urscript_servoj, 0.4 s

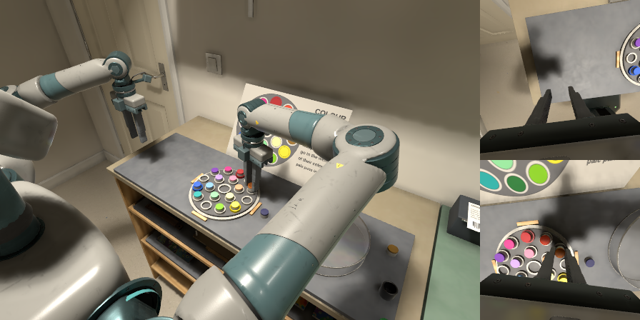R joints 104 16 -104 93 -77 80 -90, 602 -10 65, 0 0 -100, -26 -97 0, 25. L joints 99 69 -81 113 100 -105 45, 506 425 146, 0 0 -100, 0 -100 0, 44. Torso joints 618. Base. Camera 54 -364 664, 64 47 -61, 58 -81 -1
servoj([1.8214, 0.2712, -1.8130, 1.6279, -1.3380, 1.3884, -1.5730]) # right
rq_move(206) # right
servoj([1.7244, 1.2096, -1.4095, 1.9682, 1.7377, -1.8267, 0.7827]) # left
rq_move(168) # left
set_torso([0.618])
set_base([0.000, 0.000, 0.0000])

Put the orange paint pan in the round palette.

servoj([1.8044, 0.2713, -1.8216, 1.6330, -1.3563, 1.3744, -1.5670]) # right
rq_move(255) # right
set_base([0.000, 0.000, 0.0001])
